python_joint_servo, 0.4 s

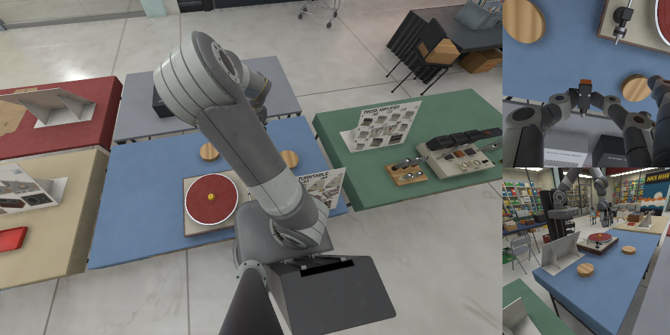R joints -53 38 -59 119 -114 -51 53, 556 39 348, 13 3 -99, -20 98 0, 12, tips 0 -22 175, 30 94 177, 0 13 178, -30 93 177. Torso joints 981. Base. Head -10 63. Camera 4 146 1030, 45 -8 -89, -17 -98 0
arm.servo_j([-0.919, 0.660, -1.036, 2.080, -1.995, -0.887, 0.927])
arm.gripper.move(0.012)
arm.move_thumb(0.000, -0.022, 0.175)
arm.move_index(0.030, 0.094, 0.177)
arm.move_middle(0.000, 0.013, 0.178)
arm.move_ring(-0.030, 0.093, 0.177)
torso.move(0.981)
base.move(0.000, 0.000, 0.000)
head.move(-0.176, 1.100)

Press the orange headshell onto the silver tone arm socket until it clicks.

arm.servo_j([-0.922, 0.657, -1.037, 2.085, -1.995, -0.883, 0.924])
arm.gripper.move(0.000)
arm.move_thumb(0.000, -0.013, 0.172)
arm.move_index(0.030, 0.093, 0.177)
arm.move_middle(0.000, -0.001, 0.172)
base.move(-0.102, 0.000, -0.002)
